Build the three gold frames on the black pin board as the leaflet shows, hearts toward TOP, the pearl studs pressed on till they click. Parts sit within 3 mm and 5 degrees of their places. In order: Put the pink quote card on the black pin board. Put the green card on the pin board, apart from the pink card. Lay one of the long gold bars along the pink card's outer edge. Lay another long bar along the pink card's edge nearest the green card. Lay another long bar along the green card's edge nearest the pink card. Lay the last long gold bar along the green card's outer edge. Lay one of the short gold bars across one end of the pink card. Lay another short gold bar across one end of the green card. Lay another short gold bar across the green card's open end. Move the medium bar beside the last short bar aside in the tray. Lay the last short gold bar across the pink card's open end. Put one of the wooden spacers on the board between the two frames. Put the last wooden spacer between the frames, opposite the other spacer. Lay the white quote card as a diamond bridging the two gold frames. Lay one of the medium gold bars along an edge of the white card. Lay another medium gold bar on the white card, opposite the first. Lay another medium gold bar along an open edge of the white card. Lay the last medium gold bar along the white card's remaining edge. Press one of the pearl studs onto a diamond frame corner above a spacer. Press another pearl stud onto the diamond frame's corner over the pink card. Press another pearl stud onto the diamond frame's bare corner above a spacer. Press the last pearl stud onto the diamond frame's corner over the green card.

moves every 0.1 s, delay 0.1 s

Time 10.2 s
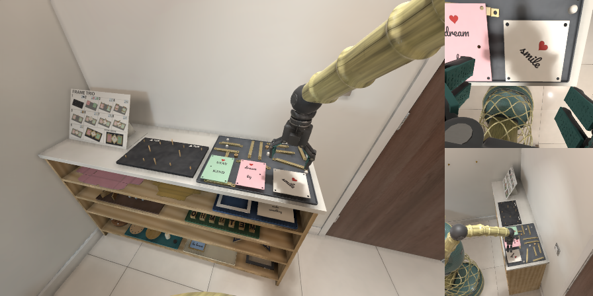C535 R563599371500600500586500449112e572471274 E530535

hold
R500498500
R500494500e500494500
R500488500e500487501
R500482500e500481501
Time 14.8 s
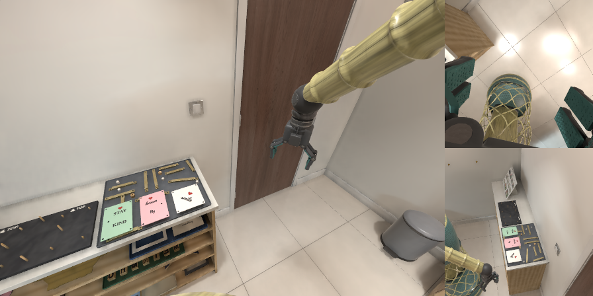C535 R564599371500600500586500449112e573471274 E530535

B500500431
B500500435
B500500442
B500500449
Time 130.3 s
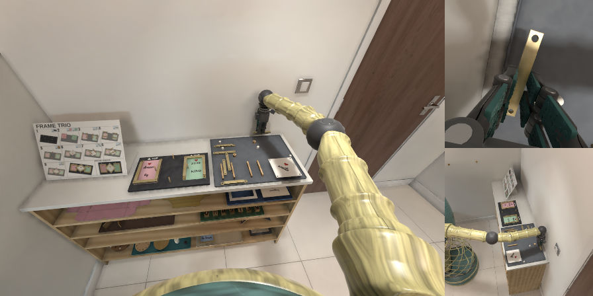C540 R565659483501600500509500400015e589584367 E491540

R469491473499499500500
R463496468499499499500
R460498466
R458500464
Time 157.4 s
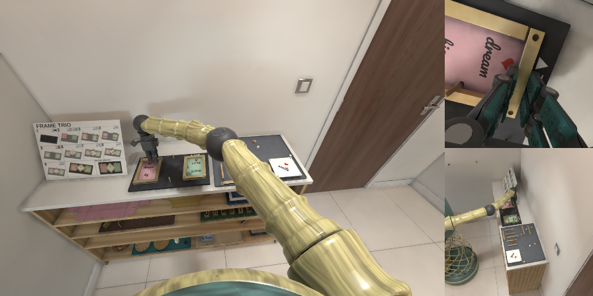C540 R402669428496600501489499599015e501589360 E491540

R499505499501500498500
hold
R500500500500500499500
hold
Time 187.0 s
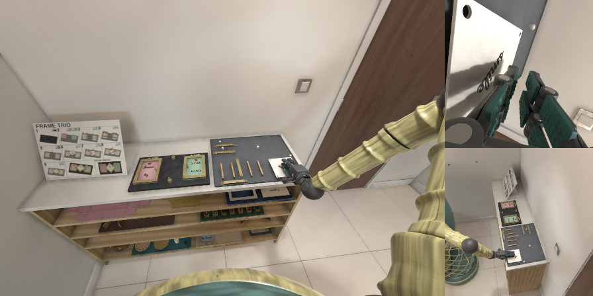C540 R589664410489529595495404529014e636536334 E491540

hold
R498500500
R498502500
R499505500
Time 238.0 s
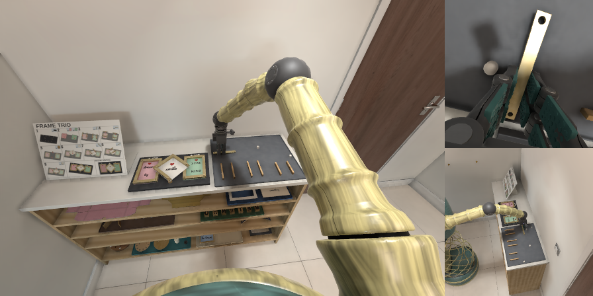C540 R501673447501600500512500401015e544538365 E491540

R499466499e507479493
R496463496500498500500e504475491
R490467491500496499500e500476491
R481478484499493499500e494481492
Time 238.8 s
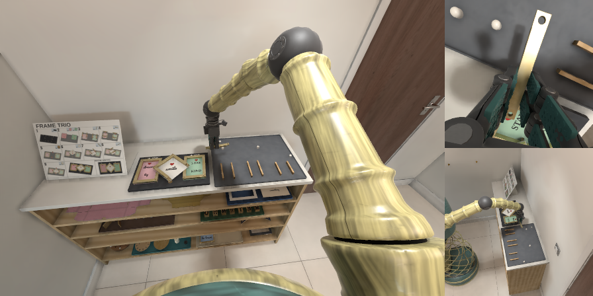C540 R488654436502600500528500404015e541522359 E491540

R457500464500484500500
R457500464500484500500e478492492
R457500464500484499500e478495493
R458500465500484499500
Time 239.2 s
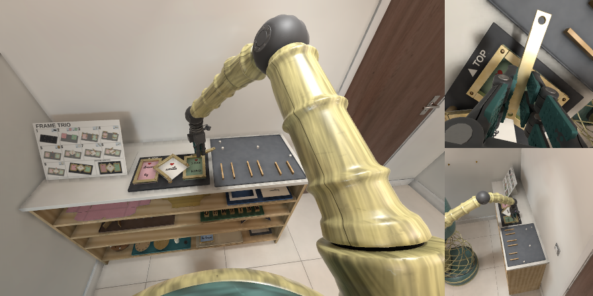C540 R472653423502600501548500412015e531517355 E491540

R458499465500484500500
R459499466500484500500
R461500468500485499500e478499492
R469504474500488500500
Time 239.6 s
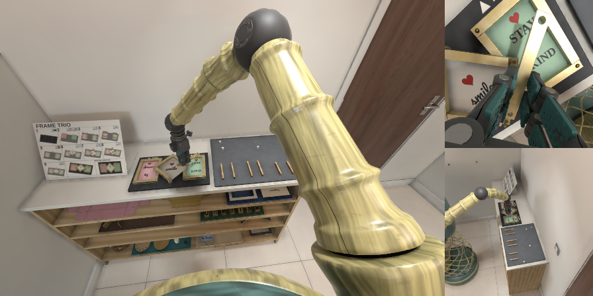C540 R451653406503600503570500428015e519515350 E491540

R481511483500493500500
R491514492500497500500
R496515497
R498512499500499501500
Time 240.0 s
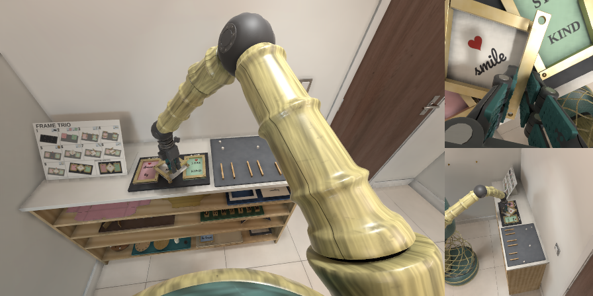C540 R441657398504600503578499438015e512517349 E491540

hold
R501500500500500500500
R501499500
R501500500
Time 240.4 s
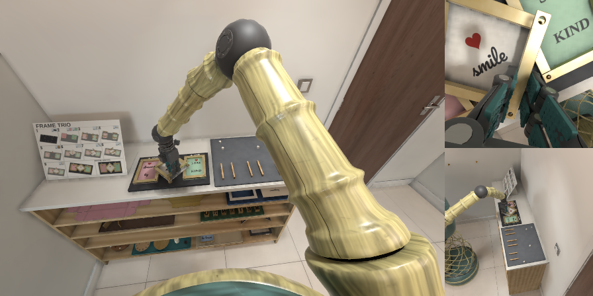C540 R441660398503600503579500438015e511519350 E491540

hold
hold
R501500500
hold
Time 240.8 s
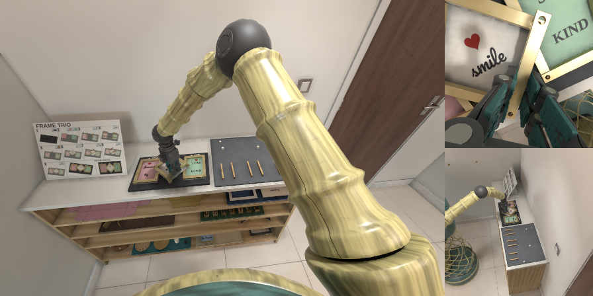C540 R441660398503600503579499438015e511519350 E491540

R500500500
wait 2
R500501500
R500503500
R500505499
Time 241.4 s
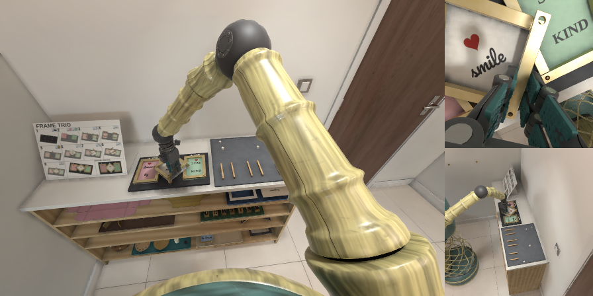C540 R441661398503600503579499438015e511519350 E491540

R500507499
R500507500
R500506500
R499503499
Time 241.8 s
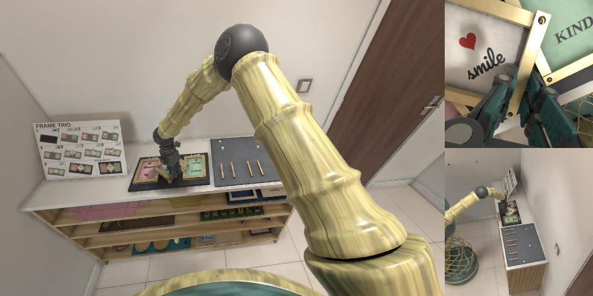C540 R441664398503600503579499438015e511521351 E491540

R499501499
R499501499499500501500e506504504
R500502500498500502500
R501503501498500502500
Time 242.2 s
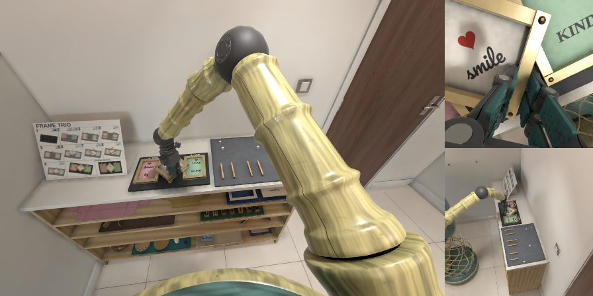C540 R441664398502600502579500438015e511521351 E491540

R500503500498500501500
R499502500
hold
R501500500
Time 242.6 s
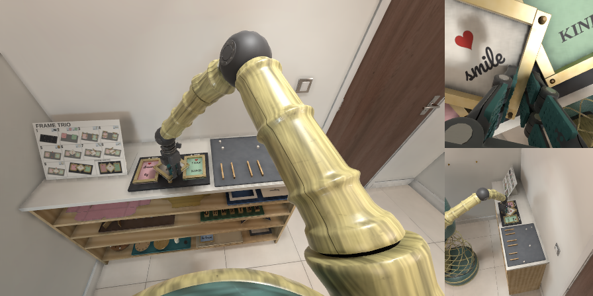C540 R441666398501600500579499438015e513524353 E491540

hold
R500500500500500500510
hold
hold
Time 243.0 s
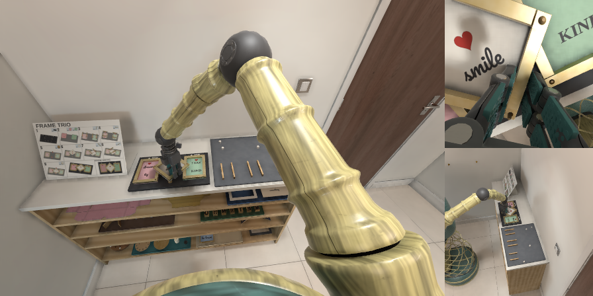C540 R441666398501600500579499438025e513524353 E491540

hold
R500498500
R500493500
R500487500
R501478500
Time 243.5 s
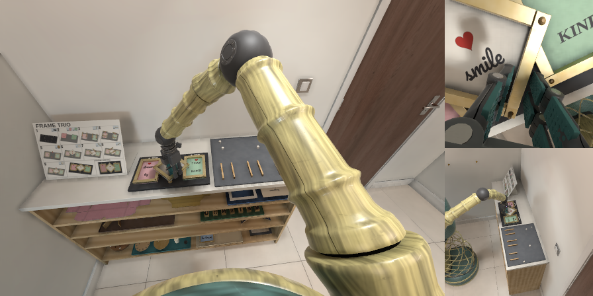C540 R441665398501600500579499438025e514523353 E491540

R503472502e512484496
R509475508500499500500
R516484515500498500500
R524494524500497500500
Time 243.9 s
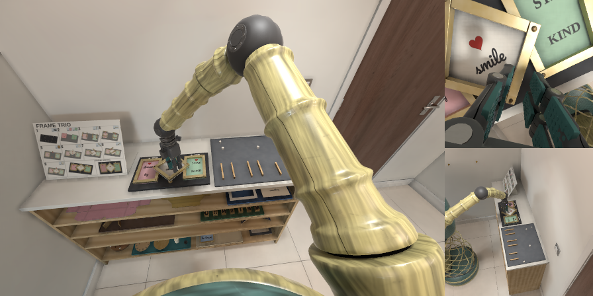C540 R442655399501600500579499438025e518517351 E491540

R532499531500496500500
R537503535500496500500e532513515
R537504536500496500500
R538503537500495500500
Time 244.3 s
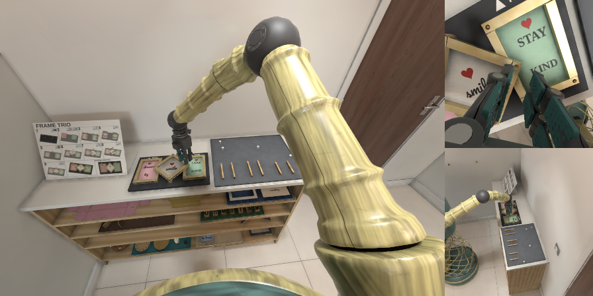C540 R456653412501600500582499443025e530519356 E491540

R538503537500495500500
R538502537500496500500e529516511
R538503536500496500500e528517510
R538503537501495500500e525517509
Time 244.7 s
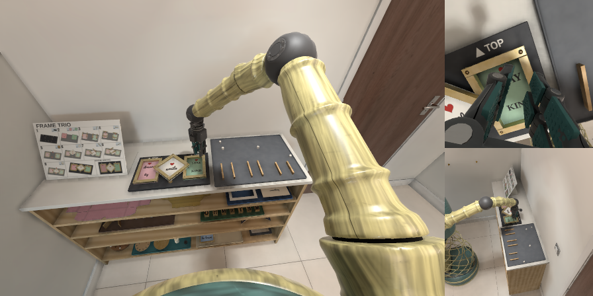C540 R473655428501600499586499449025e543526361 E491540

R537503536501495500500e523518508
R537502536501495500500e522519507
R537504536501496500500
R534505533501496500500
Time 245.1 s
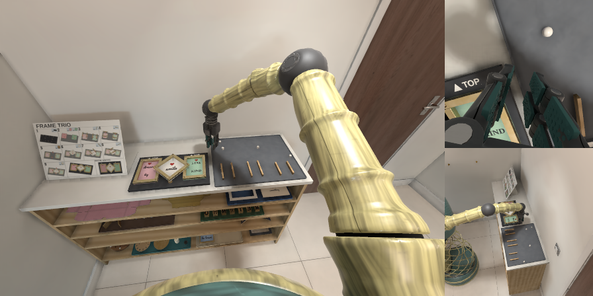C540 R490656444500600500590500456025e554535365 E491540

R529508528500497500500
R518513518500498500500
R509518509
R503517503
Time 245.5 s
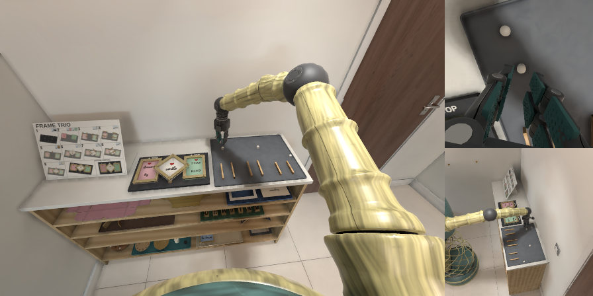C540 R502660456500600499592500460025e558544367 E491540

R500514500
R500507500
hold
hold
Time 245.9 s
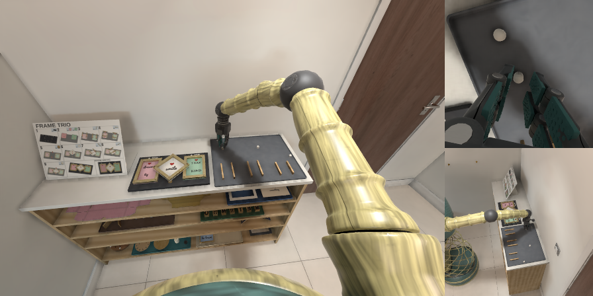C540 R503666457500600500592500460025e557548368 E491540

R499500499
R498500499
hold
R498499500
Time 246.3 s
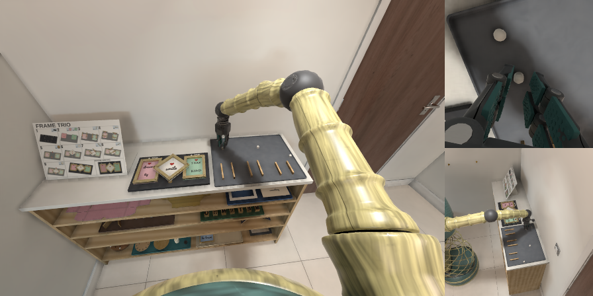C540 R503666457500600500592500460025e557547368 E491540

hold
R500499499
hold
hold
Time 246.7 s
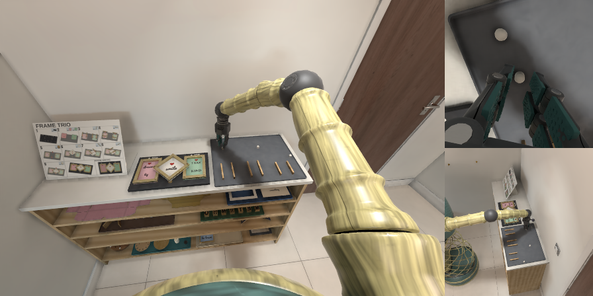C540 R503666457500600500592500460025e557547368 E491540

hold
R500505501e503506501
R500509501
R501513500
R500513500
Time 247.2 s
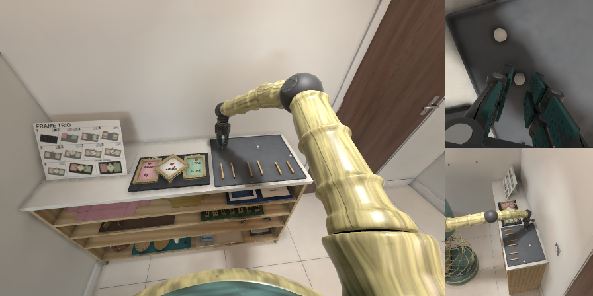C540 R503667457500600500592500460025e557550369 E491540

R500512500
R500509500
R500505500
hold
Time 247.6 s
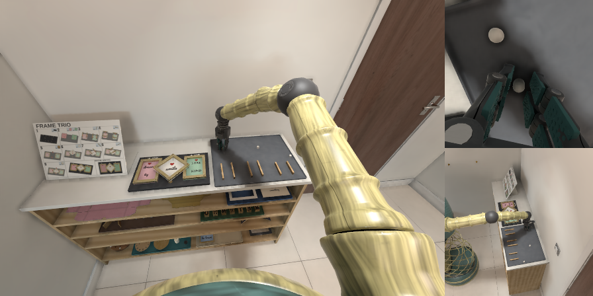C540 R503673457500600500592500460025e556553370 E491540

hold
R499499500501499500475
hold
R500500500500500500500
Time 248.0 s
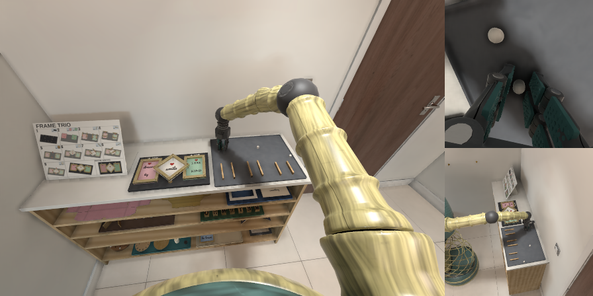C540 R503673457500600500592500460019e556553370 E491540

hold
R500496499
R500490499
R500478500
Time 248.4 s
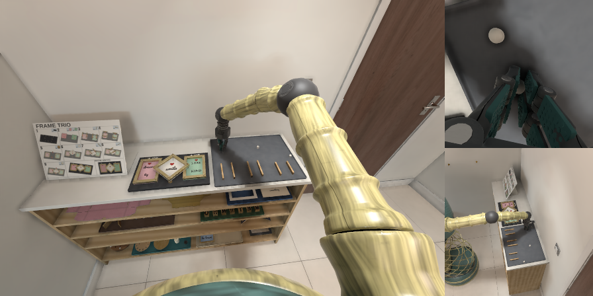C540 R503673457500600500592500460010e556552369 E491540

R499466499
R494462498e503478495
R487467495e498482496
R477478492e490486496
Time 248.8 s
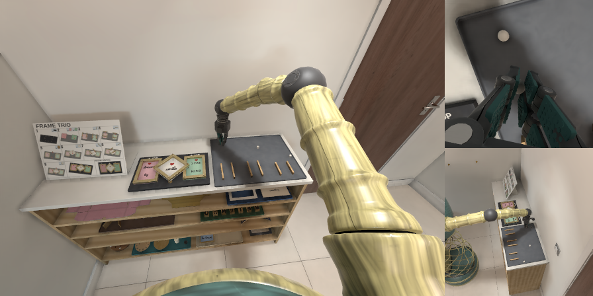C540 R502660457500600501592501460010e558544368 E491540

R463488488e480492498
R454494485e472496499
R449497483e467498499
R447499482e466499497
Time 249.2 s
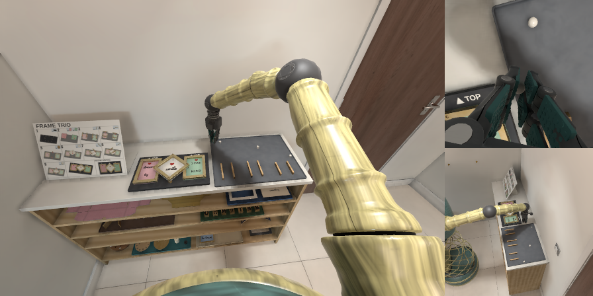C540 R488654452500600500592500460010e550539366 E491540

R448500482500500500500e465501497
R448499482e464501496
R447498482e465504496
R447499482500500500500e465506495
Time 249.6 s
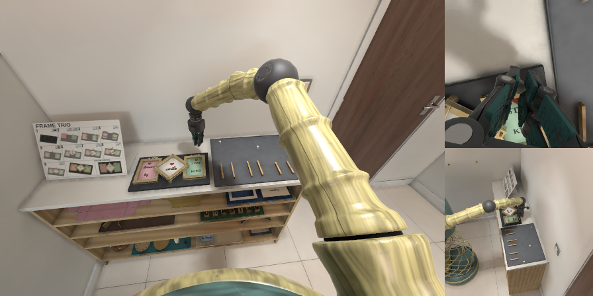C540 R464653445500600500592500460010e534539365 E491540

R446499482e461506493
R449499483e463506492
R453499484e467509493
R464503487500500500500e474511495
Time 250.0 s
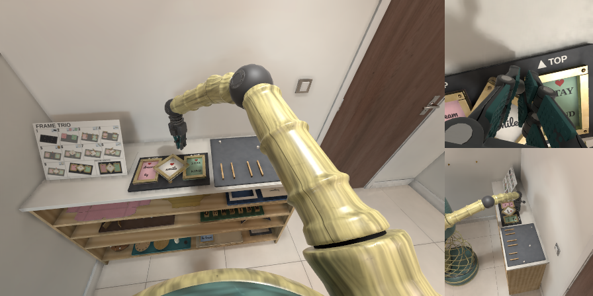C540 R444653438501600500592499460010e518542362 E491540

R476510491e481514498
R487514496
R495515499
R500511499
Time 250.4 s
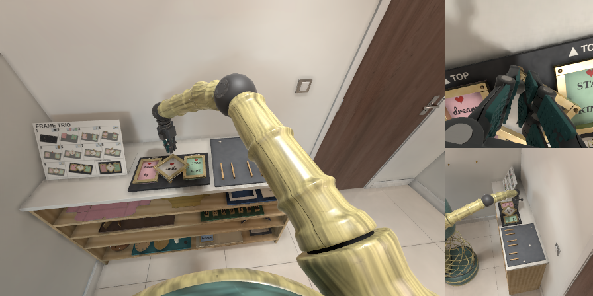C540 R429656433501600500592499460010e509548360 E491540

R500506499
R500500500
R501499500
hold
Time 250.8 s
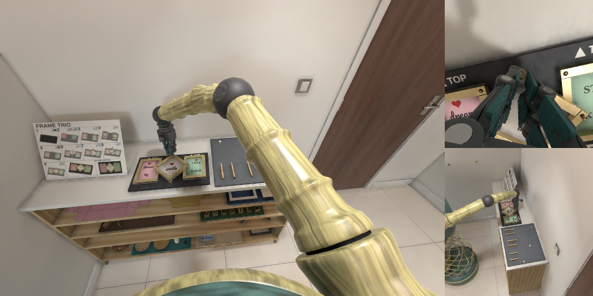C540 R429659433501600500592499460010e509549360 E491540

R501500500
R501501501
R501501501
R501501500
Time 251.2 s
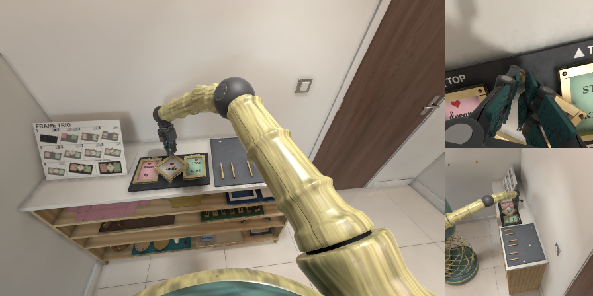C540 R430659433501600500592499460010e509549360 E491540

R501502500
R501504500
R500505500
R500506500
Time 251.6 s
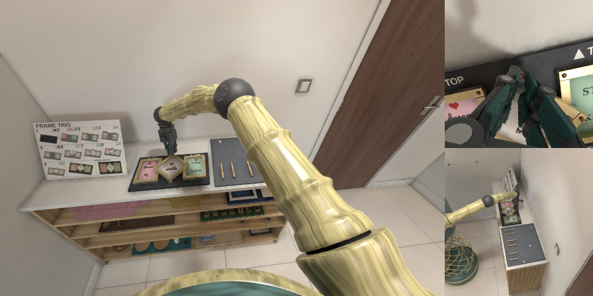C540 R430660434501600500592499460010e509550361 E491540

R500508500
R501509501
R501508501
R501510501
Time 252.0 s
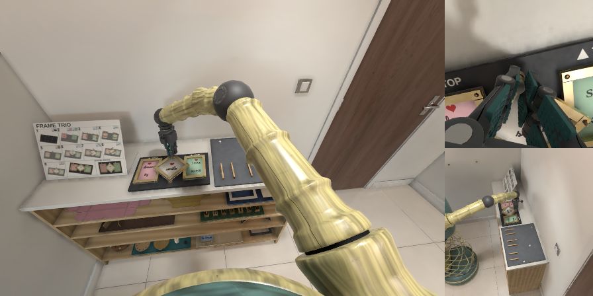C540 R430663434501600500592499460010e508551361 E491540

R501512501
hold
hold
R501508501
R501505501
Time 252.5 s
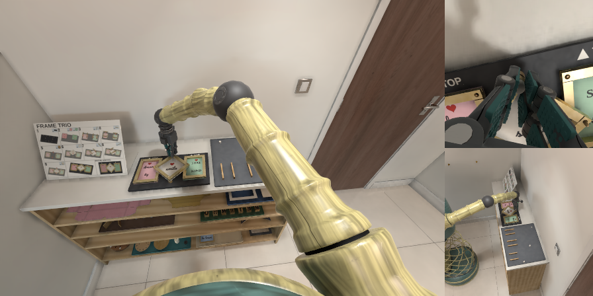C540 R430663434500600500592500460010e508552361 E491540

R501501501
R501498501
hold
hold
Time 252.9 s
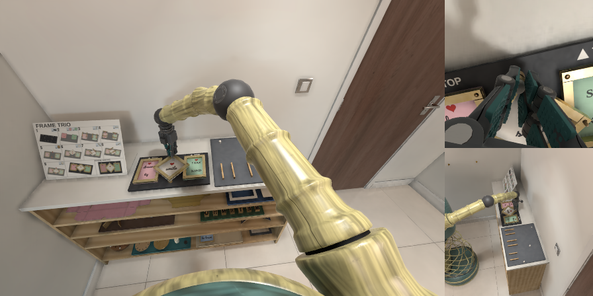C540 R430662433500600500592499460010e509551360 E491540

R501498501500500499515
hold
hold
hold
R500496500
